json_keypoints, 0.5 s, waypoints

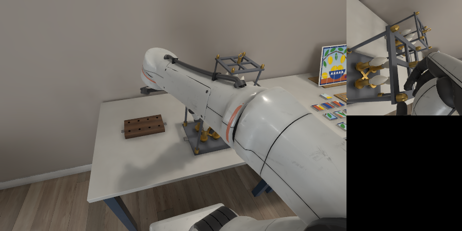R 424 -95 1086, -27 -39 -88, 75 -65 5, 16, tips 24 40 154, 25 93 157, 9 62 105, -14 55 91, -30 55 83. Base. Head -14 43. Camera 21 136 1496, 71 -18 -68, -25 -97 0
{"arm": {"points": [457.3, -48.7, 1192.0, 410.9, -83.6, 1085.5, 437.7, -106.9, 1087.4], "thumb": [24.2, 40.4, 154.4], "index": [24.5, 92.9, 156.7], "middle": [9.0, 61.6, 104.5], "ring": [-13.8, 55.3, 91.1], "little": [-30.2, 55.1, 83.4]}, "base": [0.0, 0.0, 0.000], "head": [-0.250, 0.750]}

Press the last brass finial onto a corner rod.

{"arm": {"points": [430.1, -77.9, 1250.4, 410.8, -74.7, 1130.7, 423.8, -107.3, 1132.9], "thumb": [24.4, 40.1, 155.2], "index": [24.6, 92.9, 156.7], "middle": [9.0, 61.9, 104.6], "ring": [-13.8, 56.6, 93.4], "little": [-29.8, 55.2, 83.9]}, "base": [0.0, -0.1, 0.000]}
